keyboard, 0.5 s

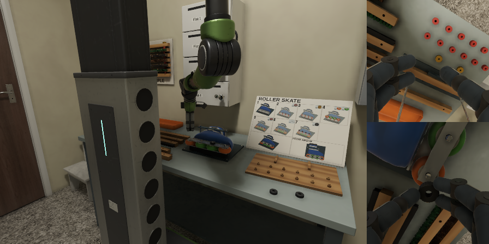R 29 295 986, 0 100 0, -6 0 -100, 16, tips 0 -18 145, 12 15 146, -12 15 147. L -422 148 1177, 0 100 0, -98 0 20, 28, tips 0 23 146, 12 -22 146, -12 -22 146. Base. Camera 426, -1 26 97, 100 3 0

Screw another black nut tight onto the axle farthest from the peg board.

R> d2 f34 s2 i2 j1 x15
